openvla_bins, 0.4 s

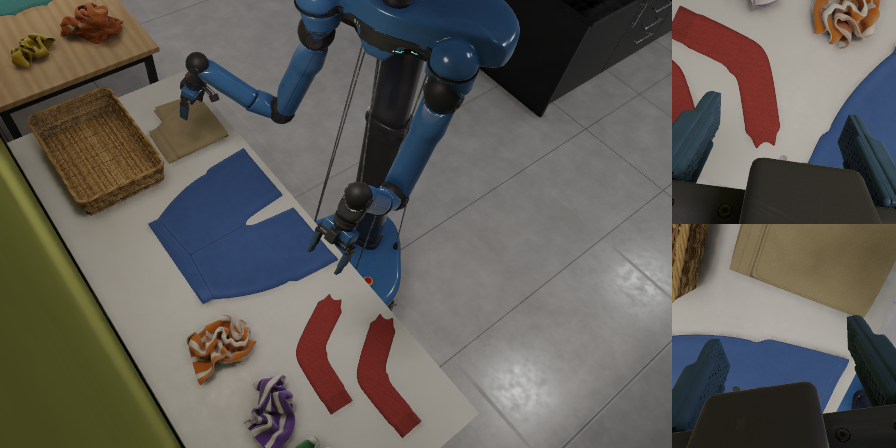R -522 -424 2030, -30 45 84, 39 -75 54, 94. L -30 98 1593, -40 77 49, -74 -59 32, 94. Base. Camera 2554, 8 -55 -83

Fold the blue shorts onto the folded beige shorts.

128 128 128 128 128 128 255 128 128 128 128 128 128 255 135 58 151
